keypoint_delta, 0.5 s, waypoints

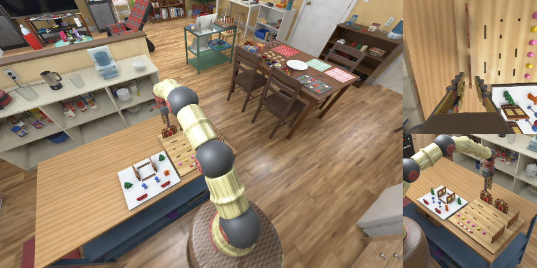R -242 821 753, 0 100 0, 53 0 -85, 26. Base. Camera 1846, 0 78 62, 100 0 0

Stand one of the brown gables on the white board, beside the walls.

R500542500499500499500500499 B500500500
